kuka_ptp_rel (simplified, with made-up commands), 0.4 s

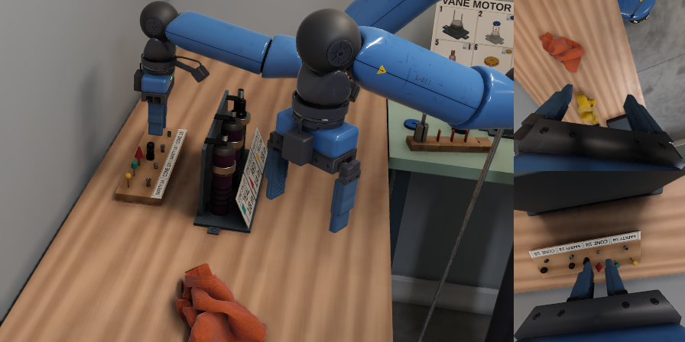R joints 61 34 66 0 -100 -7, 348 -698 121, 0 0 -100, 81 59 0, 24. L joints -32 61 52 0 -113 32, 626 -121 326, 0 0 -100, 0 100 0, 94. Torso joints 743. Base. Camera 1371 385 881, -68 -54 -50, -66 75 8

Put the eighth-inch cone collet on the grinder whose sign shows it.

R: PTP_REL {A1 0.40, A2 0.34, A3 -5.95, A4 0.00, A5 5.63, A6 -0.39}
L: PTP_REL {A1 0.02, A2 -0.06, A3 0.15, A4 0.01, A5 -0.07, A6 -0.02}
